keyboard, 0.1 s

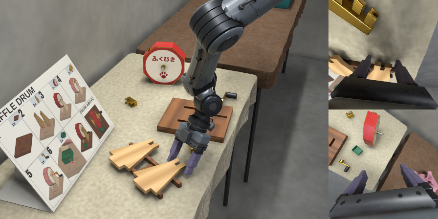R 242 525 1548, -46 88 9, -29 -24 92, 94. L 46 793 916, -39 87 -32, 64 0 -77, 66. Base. Camera 814, 0 54 84, 100 0 0

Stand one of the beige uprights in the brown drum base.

L> x40
